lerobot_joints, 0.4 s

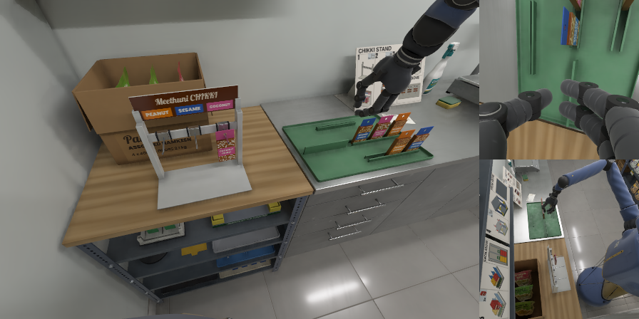R joints 125 39 -117 103 -63 15 -57, 844 -187 203, 28 18 -94, -80 -51 -33, 9, tips 0 -20 177, 15 11 178, -15 11 178. Torso joints 642. Base. Camera 134 20 552, 68 23 -70, 31 -95 -1
{"j1.pos": 125.2, "j2.pos": 39.3, "j3.pos": -117.2, "j4.pos": 103.4, "j5.pos": -62.8, "j6.pos": 15.0, "j7.pos": -56.7, "grip.pos": 6, "thumb_x.pos": 0.0, "thumb_y.pos": -20.3, "thumb_z.pos": 176.8, "index_x.pos": 15.2, "index_y.pos": 10.8, "index_z.pos": 178.0, "middle_x.pos": -15.2, "middle_y.pos": 10.8, "middle_z.pos": 178.0, "t1.pos": 642.5, "forward.pos": 0.0, "left.pos": 0.0, "turn_left.pos": 0.0}

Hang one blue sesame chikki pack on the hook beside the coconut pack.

{"j1.pos": 122.2, "j2.pos": 40.4, "j3.pos": -120.1, "j4.pos": 95.6, "j5.pos": -61.2, "j6.pos": 15.5, "j7.pos": -64.8, "grip.pos": 5, "thumb_x.pos": 0.0, "thumb_y.pos": -19.7, "thumb_z.pos": 177.0, "index_x.pos": 15.2, "index_y.pos": 10.4, "index_z.pos": 178.0, "middle_x.pos": -15.2, "middle_y.pos": 10.9, "middle_z.pos": 177.9, "t1.pos": 643.2, "forward.pos": -0.1, "left.pos": 0.2, "turn_left.pos": 0.0}
